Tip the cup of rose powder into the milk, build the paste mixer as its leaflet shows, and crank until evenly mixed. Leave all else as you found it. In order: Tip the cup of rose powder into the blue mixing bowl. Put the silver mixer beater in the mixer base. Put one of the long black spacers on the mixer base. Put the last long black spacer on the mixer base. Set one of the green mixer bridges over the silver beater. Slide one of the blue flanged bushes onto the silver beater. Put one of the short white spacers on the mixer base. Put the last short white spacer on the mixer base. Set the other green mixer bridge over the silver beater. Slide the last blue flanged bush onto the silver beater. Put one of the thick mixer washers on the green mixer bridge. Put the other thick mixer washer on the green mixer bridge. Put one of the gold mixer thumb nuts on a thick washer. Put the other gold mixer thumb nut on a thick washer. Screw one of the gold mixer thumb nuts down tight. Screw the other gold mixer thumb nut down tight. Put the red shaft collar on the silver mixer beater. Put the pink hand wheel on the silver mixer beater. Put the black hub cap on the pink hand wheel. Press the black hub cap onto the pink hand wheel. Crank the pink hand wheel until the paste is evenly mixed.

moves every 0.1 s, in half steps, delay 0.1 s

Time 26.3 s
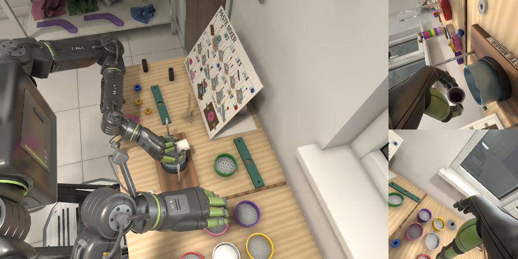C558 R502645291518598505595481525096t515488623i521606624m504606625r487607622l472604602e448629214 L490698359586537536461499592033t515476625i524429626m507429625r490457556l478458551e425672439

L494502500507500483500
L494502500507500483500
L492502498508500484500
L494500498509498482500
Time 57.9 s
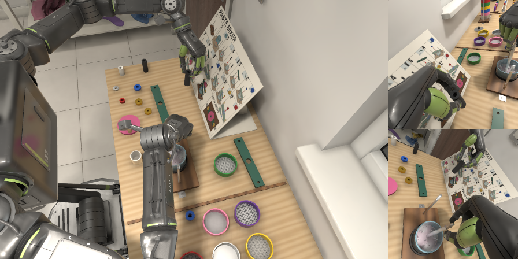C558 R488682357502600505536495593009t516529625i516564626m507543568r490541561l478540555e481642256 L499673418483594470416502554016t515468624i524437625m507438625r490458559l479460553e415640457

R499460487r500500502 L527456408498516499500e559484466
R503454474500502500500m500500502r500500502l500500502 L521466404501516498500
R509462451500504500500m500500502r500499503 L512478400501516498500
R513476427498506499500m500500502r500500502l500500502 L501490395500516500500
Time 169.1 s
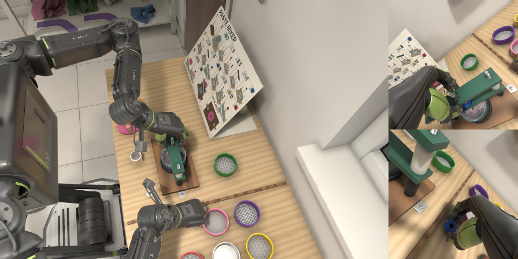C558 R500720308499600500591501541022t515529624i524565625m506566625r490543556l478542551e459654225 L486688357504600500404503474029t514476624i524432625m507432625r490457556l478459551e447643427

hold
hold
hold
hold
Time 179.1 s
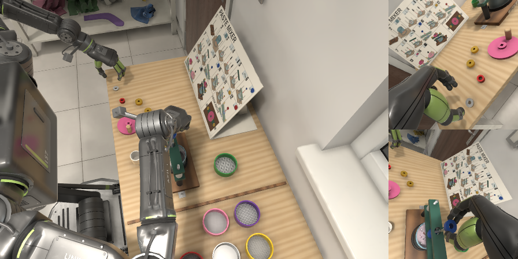C558 R486672356500600500537500593022t515529624i524565625m506566625r490543556l478542551e482635258 L421706444503600500400503509045t515484624i523424626m507423626r490460566l478461559e329623449

hold
hold
hold
hold
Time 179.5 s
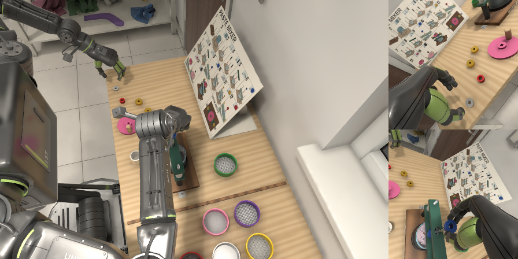C558 R486672356500600500537500593022t515529624i524565625m506566625r490543556l478542551e482635258 L421706444503600500400503509045t515484624i523424626m507423626r490460566l478461559e329623449

hold
hold
hold
hold
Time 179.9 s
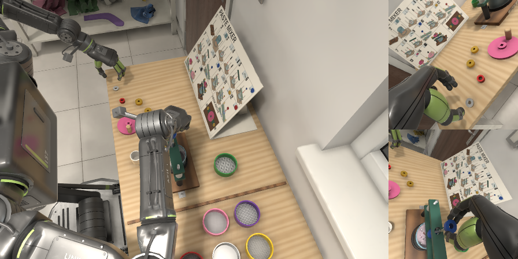C558 R486672356500600500537500593022t515529624i524565625m506566625r490543556l478542551e482635258 L421706444503600500400503509045t515484624i523424626m507423626r490460566l478461559e329623449

hold
hold
hold
hold
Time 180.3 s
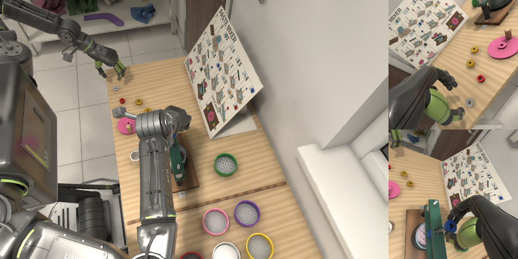C558 R486672356500600500537500593022t515529624i524565625m506566625r490543556l478542551e482635258 L421706444503600500400503509045t515484624i523424626m507423626r490460566l478461559e329623449

hold
hold
hold
hold
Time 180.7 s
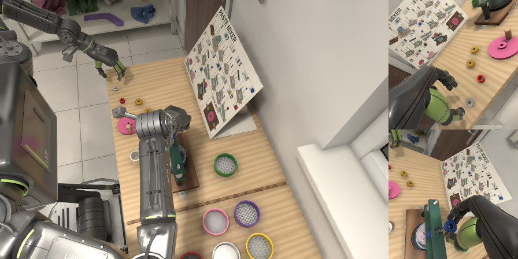C558 R486672356500600500537500593022t515529624i524565625m506566625r490543556l478542551e482635258 L421706444503600500400503509045t515484624i523424626m507423626r490460566l478461559e329623449

hold
hold
hold
hold
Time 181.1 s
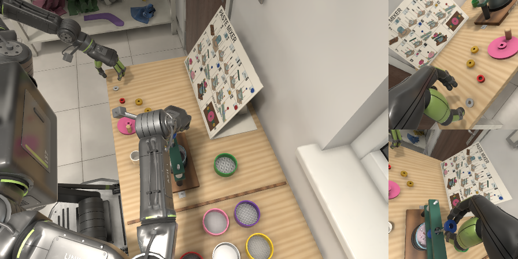C558 R486672356500600500537500593022t515529624i524565625m506566625r490543556l478542551e482635258 L421706444503600500400503509045t515484624i523424626m507423626r490460566l478461559e329623449

hold
hold
hold
hold
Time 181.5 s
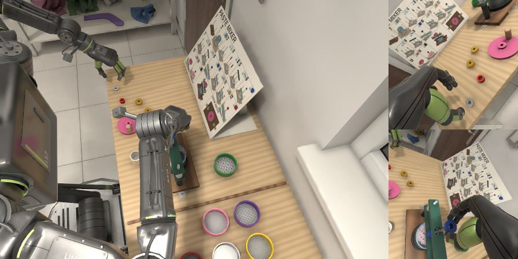C558 R486672356500600500537500593022t515529624i524565625m506566625r490543556l478542551e482635258 L421706444503600500400503509045t515484624i523424626m507423626r490460566l478461559e329623449

hold
hold
hold
hold
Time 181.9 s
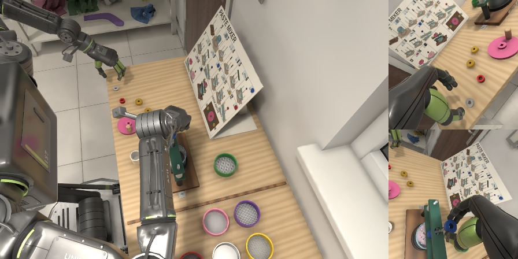C558 R486672356500600500537500593022t515529624i524565625m506566625r490543556l478542551e482635258 L421706444503600500400503509045t515484624i523424626m507423626r490460566l478461559e329623449

hold
hold
hold
hold
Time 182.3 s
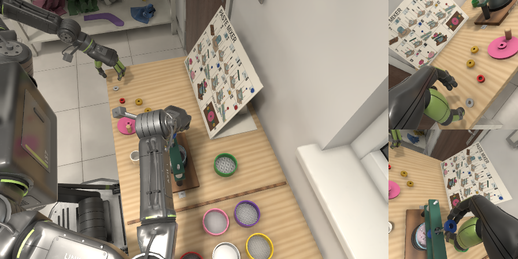C558 R486672356500600500537500593022t515529624i524565625m506566625r490543556l478542551e482635258 L421706444503600500400503509045t515484624i523424626m507423626r490460566l478461559e329623449

Lt500502501i500497501m499503499
Lt500509502i498488502m498516490
Lt500519501i495479500m498528474
Lt500524498i494477497m500528457
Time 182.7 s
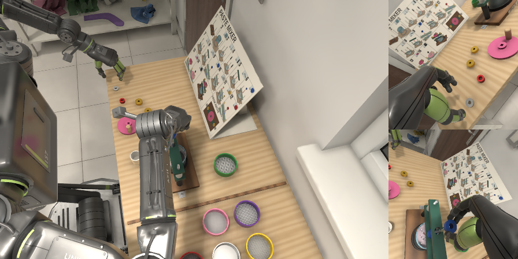C558 R486672356500600500537500593022t515529624i524565625m506566625r490543556l478542551e482635258 L421706444503600500400503509053t515494626i521411628m507441613r490460566l478461559e329623449

Lt500519497i496484496m499515465
Lm501505478
Li497497499
Lm501500496
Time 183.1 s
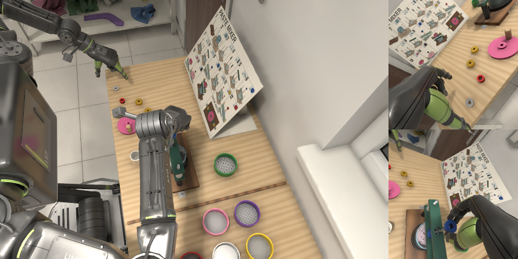C558 R486672356500600500537500593022t515529624i524565625m506566625r490543556l478542551e482635258 L421706444503600500400503509072t515512623i517395624m506457577r490460566l478461559e329623449

hold
L501500498t500488502i499512502
R499500498 L501510498502506501500
R501502498 L501524498500512500500t500487500i500512500
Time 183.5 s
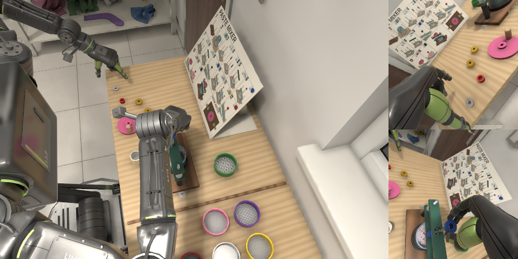C558 R486672356500600500537500593022t515529624i524565625m506566625r490543556l478542551e482635258 L421706444503600500401503510062t515506624i515402625m506456574r490460566l478461559e329623449

R501504498 L501542498501518498500t500491496i500511492e524512519
R501508498 L501550498501520498500t500490490i500511487
R501510498499500502500 L501540498500516500500t501488483i501511484
R501514496m501494498 L499524498502510501500t501490486i502510490
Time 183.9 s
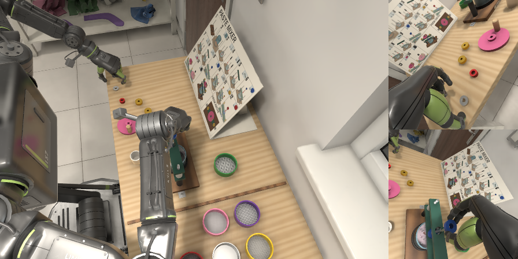C558 R486674356499600500537500593022t515529624i524565625m506566625r490543556l478542551e482636258 L422716443503600500403503524035t516489615i515420612m506456574r490460566l478461559e335626454

R499518496 L499510498502506501500t501489491i502509495
R499520498 L499500498500502500500t499499499i500499500
R498524499 L501498498t500494498i500504498m500500497r500499498l501499498
R498528499 Lt500500499i500502499m499500500r500499500l501500500
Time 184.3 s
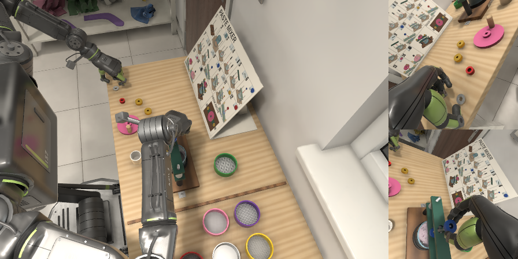C558 R486678356499600500537501593022t515529624i524565625m507566625r490543556l478542551e482638258 L421718443503600500404503527026t516481607i517425608m506456574r490460566l478461559e336626454

R499528498 Lt500498499i500505499m500500499r500500499l500500499
R499524498 Lt500497499i501505499m500500497r500500497l500500498
R499516498 Lt500501500i500500501m500500501r500500501l500500501
R498508499 Lt500498500i500501500m500500501r500500501l500500501
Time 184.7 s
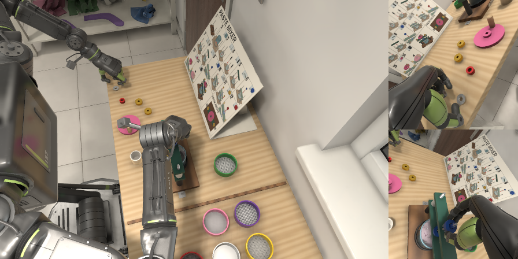C558 R486685356499600500537501593022t515529624i524565625m507566625r490543556l478542551e482642258 L422718443503600500404503527019t516478605i517432607m506456572r490460564l479461558e337626455

R499504498 Lt500500501i499497501m500500503r500500502l500500502
R499504496
R501502498
R499502502
